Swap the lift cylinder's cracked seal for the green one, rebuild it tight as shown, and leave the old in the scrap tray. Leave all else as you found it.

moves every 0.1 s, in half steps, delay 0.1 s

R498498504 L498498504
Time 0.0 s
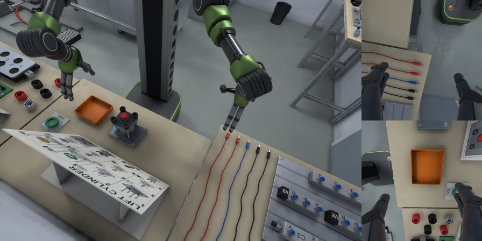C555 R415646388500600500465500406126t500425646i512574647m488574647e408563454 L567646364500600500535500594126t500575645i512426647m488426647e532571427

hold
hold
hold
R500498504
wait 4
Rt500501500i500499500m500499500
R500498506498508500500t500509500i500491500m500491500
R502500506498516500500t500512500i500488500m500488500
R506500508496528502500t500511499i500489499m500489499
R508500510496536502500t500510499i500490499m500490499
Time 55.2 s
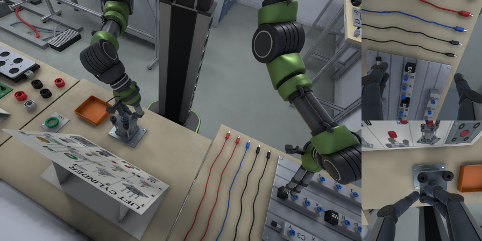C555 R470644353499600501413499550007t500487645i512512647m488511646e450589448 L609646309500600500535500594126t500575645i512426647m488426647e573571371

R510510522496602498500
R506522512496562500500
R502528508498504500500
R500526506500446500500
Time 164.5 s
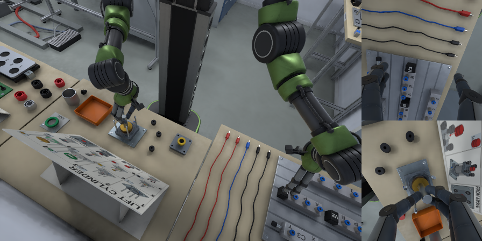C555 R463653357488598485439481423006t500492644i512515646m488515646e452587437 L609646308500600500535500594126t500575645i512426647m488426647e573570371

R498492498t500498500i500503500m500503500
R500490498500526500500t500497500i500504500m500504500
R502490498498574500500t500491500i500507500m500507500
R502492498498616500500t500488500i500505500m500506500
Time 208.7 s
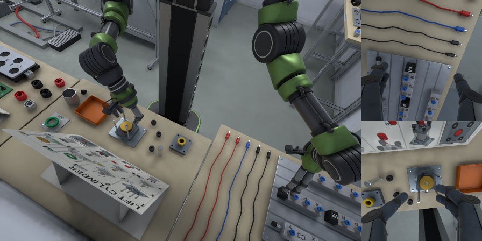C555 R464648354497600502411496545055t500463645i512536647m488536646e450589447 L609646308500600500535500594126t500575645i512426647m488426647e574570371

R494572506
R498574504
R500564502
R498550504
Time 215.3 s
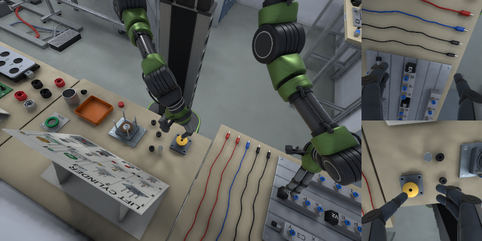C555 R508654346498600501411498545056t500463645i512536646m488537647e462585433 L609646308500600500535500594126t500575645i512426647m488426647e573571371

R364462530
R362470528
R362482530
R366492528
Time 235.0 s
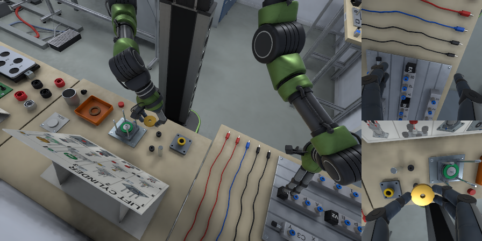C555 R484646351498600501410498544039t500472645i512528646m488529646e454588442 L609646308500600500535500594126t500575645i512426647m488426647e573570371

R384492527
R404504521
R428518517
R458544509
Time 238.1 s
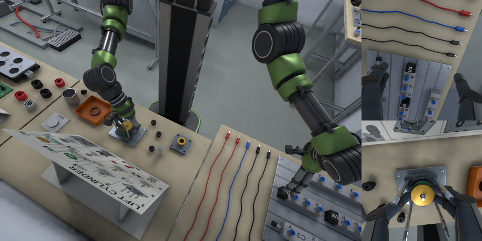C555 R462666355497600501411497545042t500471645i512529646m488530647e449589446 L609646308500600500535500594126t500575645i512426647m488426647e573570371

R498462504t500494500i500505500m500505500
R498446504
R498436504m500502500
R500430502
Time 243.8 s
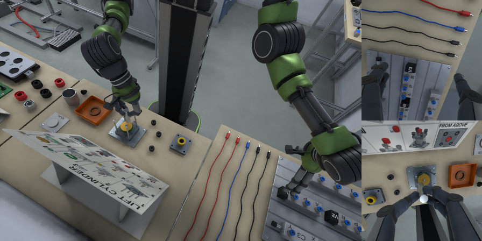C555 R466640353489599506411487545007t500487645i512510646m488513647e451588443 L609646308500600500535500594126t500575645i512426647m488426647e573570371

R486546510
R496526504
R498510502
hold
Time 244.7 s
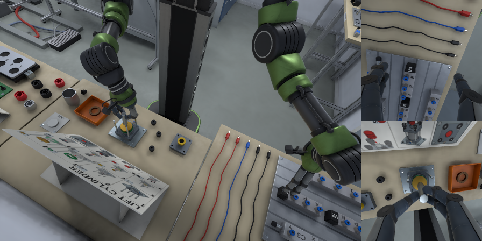C555 R463647355488599506411487544007t500487645i512510646m488513647e450589446 L609646308500600500535500594126t500575645i512426647m488426647e573570371

R500510502
R500512502
R500514502
hold
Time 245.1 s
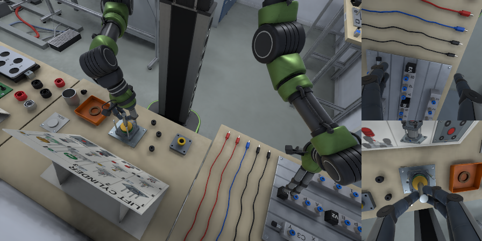C555 R463649355490599507411488544007t500487645i512510646m488513647e450589445 L609646308500600500535500594126t500575645i512426647m488426647e573570371

hold
hold
hold
R498498504
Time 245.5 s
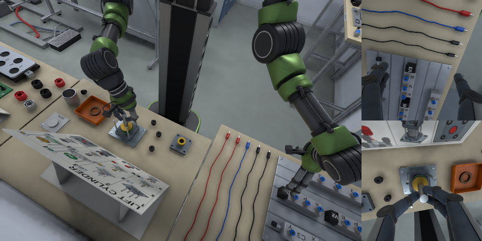C555 R463651355490599507411488544007t500487645i512510646m488513647e450589445 L609646308500600500535500594126t500575645i512426647m488426647e573570371

R500498504500480504500t500516493i500489495m500484493
R502498506500444512500t500516492i500488495
R504498506500410514500
R502498508500392510500m500483493
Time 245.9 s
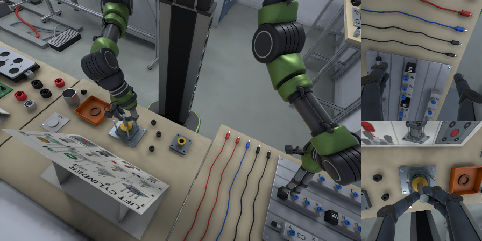C555 R463651355487599506407485534006t500488645i512510646m488513647e450589444 L609646308500600500535500594126t500575645i512426647m488426647e573570371

R502498508500386504500
R498498508500386500500
R498498508500386500500
R496498508500388500500
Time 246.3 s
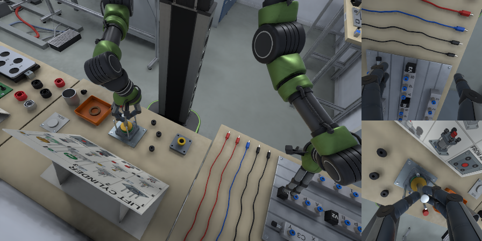C555 R463651356482598494406481470006t500488644i512509646m488513647e451588440 L609646308500600500535500594126t500575645i512426647m488426647e573570371

R498498506502434500500
R500502502502516500500
R502504498500590500500
R502504496500632500500
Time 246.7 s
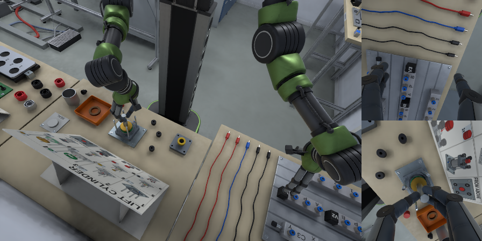C555 R463651356486598488426481436006t500488644i512509646m488513647e451587438 L609646308500600500535500594126t500575645i512426647m488426647e573570371

R502504496500646500500
R500504494498650498500t500514494m500482492
R500506496498650498500
R498506496498650498500
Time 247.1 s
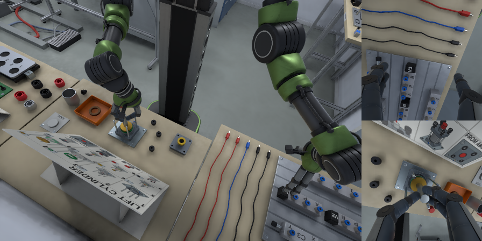C555 R463651355480598502402480509005t500488644i512509646m488513647e451588442 L609646308500600500535500594126t500575645i512426647m488426647e573570371

R496506496498648500500
R494506498498648500500
R496506498496622500500
R498506500496576500500
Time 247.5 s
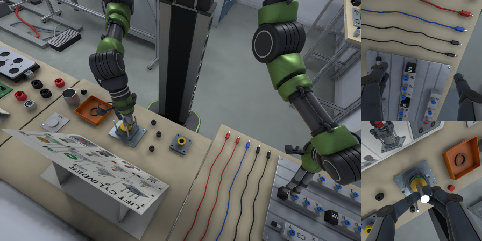C555 R462651354489598517444479581005t500489644i512509646m488513647e451589445 L609646308500600500535500594126t500575645i512426647m488426647e573570371

R500506500496534500500
hold
hold
hold
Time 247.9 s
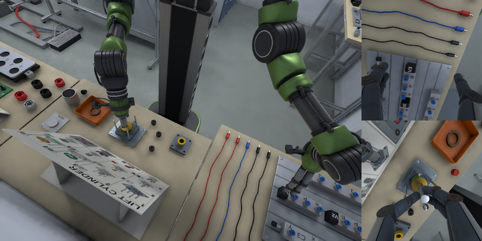C555 R462651354495598518474481595005t500489644i512509646m488513647e451589446 L609646309500600500535500594126t500575645i512426647m488426647e573570371

R500504504t500510496i500491497m500485494
R500502506t500504499i500497499m500495498
R500500506t500499500i500501500m500501500
R500498504500492500500t500498500i500502500m500502500
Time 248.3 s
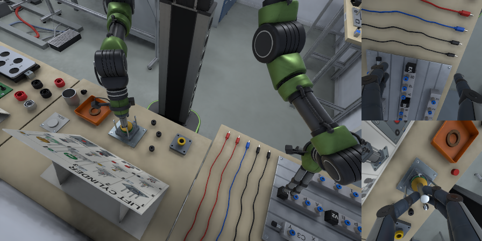C555 R462651354495598518474481595007t500488644i512510646m488514647e451589447 L609646308500600500535500594126t500575645i512426647m488426647e574570371

R502496506500452500500t500497500i500503500m500502500
R504494506500406500500t500496500i500504500m500503500
R504494508500370500500t500491500i500511500m500507499
R504496508500356498500t500493501i500511500m500506499
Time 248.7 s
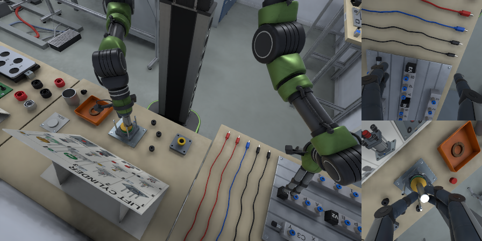C555 R463651355488598516444480581015t500484644i512514646m488517647e451589447 L609646308500600500535500594126t500575645i512426647m488426647e574570371

R504498508500352498500i500509500m500503500
R502498506500352498500i500502500
R500498506500352498500
R498500508500352498500
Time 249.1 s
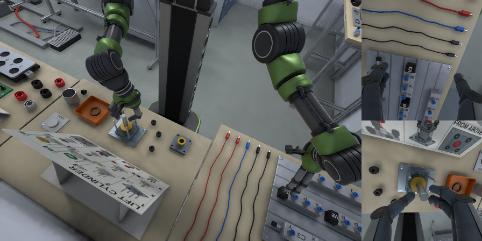C555 R463650355480598502402480509027t500478645i512523646m488522647e451588443 L609646308500600500535500594126t500575645i512426647m488426647e573570371

R498500508502352498500
R498498508502360498500
R498498508502402498500
hold
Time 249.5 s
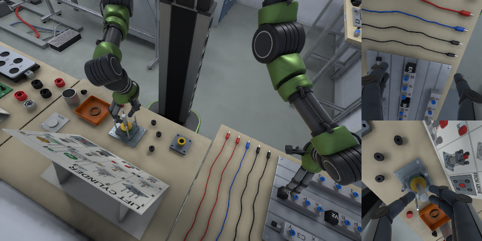C555 R463651356486598487429481432027t500478645i512522646m488522647e451587439 L609646308500600500535500594126t500575645i512426647m488426647e573570371

R500500504502484500500
hold
hold
R498498502
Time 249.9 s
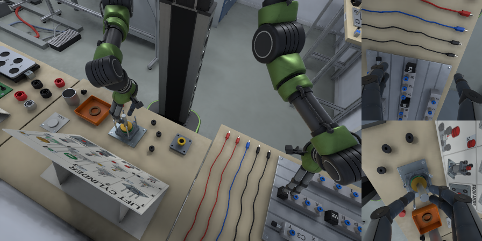C555 R463651356488598486438482423027t500478645i512522646m488522647e452587437 L609646308500600500535500594126t500575645i512426647m488426647e573570371

R498498502498500500500t500504500i500496500m500494499
R498500502
Rt500505500i500496500m500494499
Rt500505500i500496500m500495500
Rt500504500i500496500
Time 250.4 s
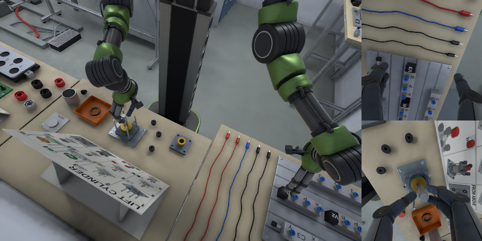C555 R463651356488598485438481423018t500482645i512519646m488516646e452587437 L609646308500600500535500594126t500575645i512426647m488426647e573570371

R500500502t500505500i500496500m500501500
Rt500505500i500496500
Rt500499500i500496500
R500500500500526500500i500496500
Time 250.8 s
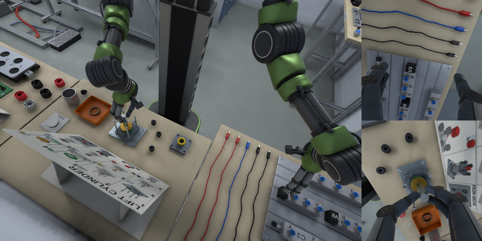C555 R463651356488598485438481423011t500487646i512514646m488516647e452587437 L609646308500600500535500594126t500575645i512426647m488426647e573570371

R500504498500572502500t500505498i500499499m500497499
R502508496500616500500t500513495i500494497m500492497
R502506496498638500500t500518492i500490495m500487495
R500504496498646500500t500516492i500488495m500486495
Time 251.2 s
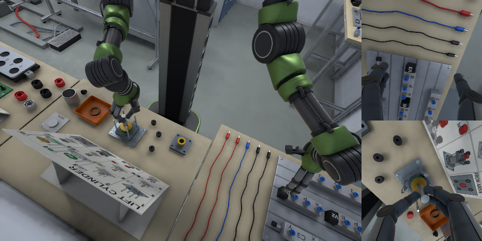C555 R463651355483598490417480448008t500488645i512512646m488516646e451587438 L609646308500600500535500594126t500575645i512426647m488426647e573570371

R498504496498648500500t500515493m500485494
R496504496498648498500t500514494
R496502498498648498500
R494504498498648498500
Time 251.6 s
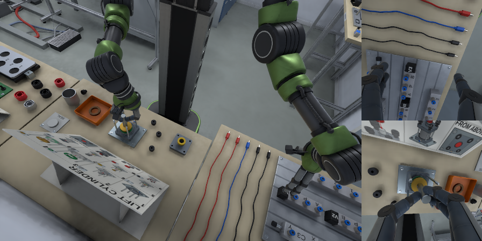C555 R463652354481598507407480530005t500491644i512510645m488516646e451588442 L609646308500600500535500594126t500575645i512426647m488426647e573570371

R492504498498648500500
R494504498498622500500
R496504500496574500500
hold
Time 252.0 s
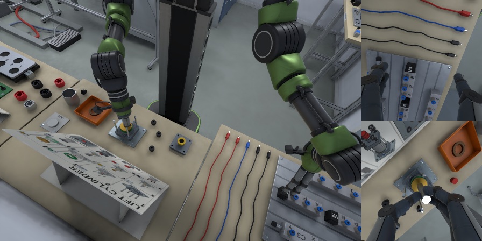C555 R462652354493598519461480590005t500491644i512510645m488516646e451589445 L609646308500600500535500594126t500575645i512426647m488426647e573570371

R500504504498508502500
hold
hold
R498500504t500510496i500492497m500488496
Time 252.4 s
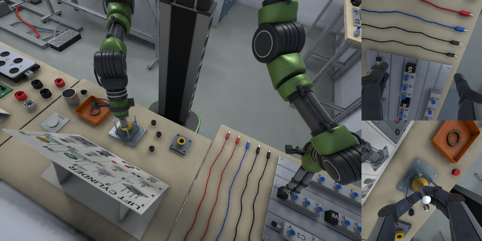C555 R462652354495598518474481595005t500491644i512510645m488516646e451589446 L609646308500600500535500594126t500575645i512426647m488426647e573570371

R500498506t500503499i500497499m500496499
R500496506t500499500i500501500m500501500
R500496506500492500500t500498500i500502500m500502500
R500494506500450500500t500497500i500503500m500503500
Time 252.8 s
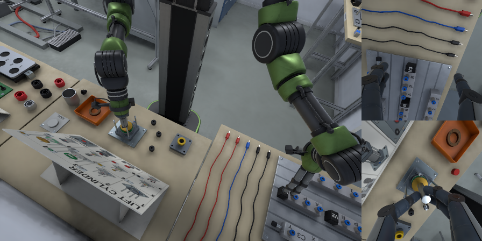C555 R462652354495598518474481595008t500489644i512512645m488518646e451589447 L609646308500600500535500594126t500575645i512426647m488426647e574570371

R502492508500404500500t500496500i500504500m500504500
R504494508500370500500t500490501i500508501m500506500
R504496506500356500500i500509501m500503500
R504498506500352500500m500499500
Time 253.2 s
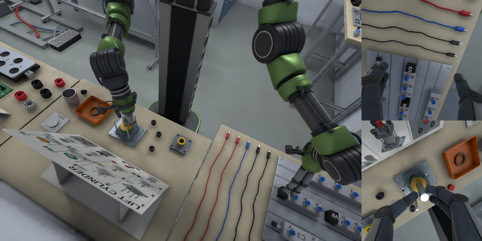C555 R463651355485598514429480567021t500482645i512518646m488523646e451589446 L609646308500600500535500594126t500575645i512426647m488426647e573570371

R502498506500352498500i500503500m500498500
R500498508500352498500
R498498508500352498500t500499500i500499500
R496498508500352498500
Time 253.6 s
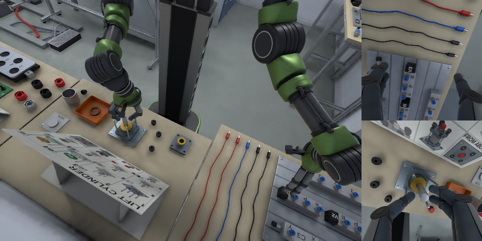C555 R463651355480598497403480487027t500478645i512522646m488522646e451588442 L609646308500600500535500594126t500575645i512426647m488426647e573570371

R496498508502362498500
R498500508502402500500
R500498506502448500500
hold
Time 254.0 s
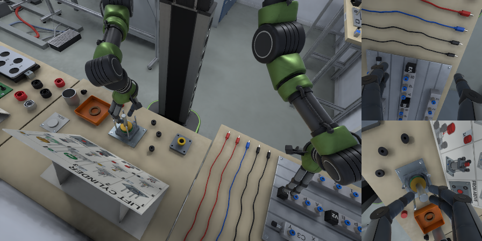C555 R463651356488598485436480426027t500477645i512521646m488521646e452587438 L609646308500600500535500594126t500575645i512426647m488426647e573570371

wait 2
R498500502
Rt500505500i500496500m500495500
R498502502
Ri500496500m500495500
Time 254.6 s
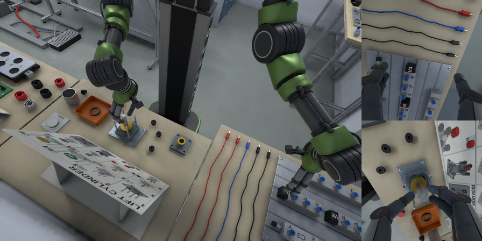C555 R463651356488598485439481423025t500478645i512521646m488521646e452587437 L609646308500600500535500594126t500575645i512426647m488426647e573570371

R498502504t500505500i500496500m500495500
Ri500496500m500495500
Rt500505500i500496500m500495500
Rt500505500i500496500m500500499
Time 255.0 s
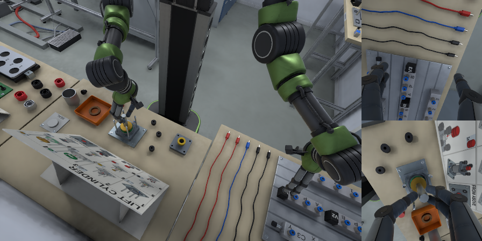C555 R463651356488598485439481423013t500484645i512516646m488515647e452587437 L609646308500600500535500594126t500575645i512426647m488426647e573570371

Rt500499500i500496500m500501500
R500502500500526500500t500499500i500495500
R502506498500574500500t500505498i500498499m500495499
R502508496500616500500t500513495i500494497m500490497
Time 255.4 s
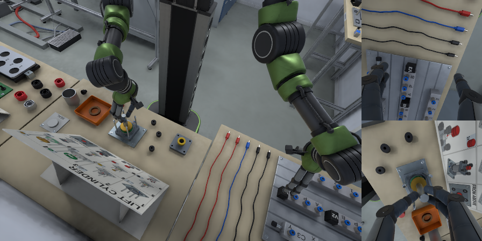C555 R463651356487598485436481425012t500485646i512512647m488516647e452587437 L609646308500600500535500594126t500575645i512426647m488426647e573570371

R502506496500638500500t500514494i500493496m500489496
R500504496498646498500t500514494i500491496m500488495
R498502496498648498500t500514494i500490496m500486495
R496502496498648498500t500515493i500489495m500485494
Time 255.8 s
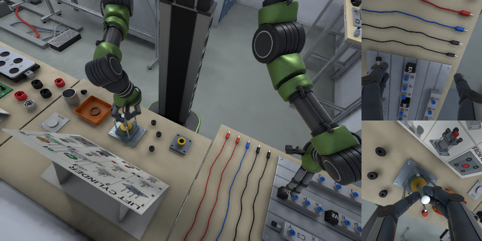C555 R463652355480598498403480487006t500489644i512510645m488514647e451588440 L609646308500600500535500594126t500575645i512426647m488426647e573570371

R496502496498648500500
R494502496498648500500
R494502496498648500500m500484494
R494502498496622500500
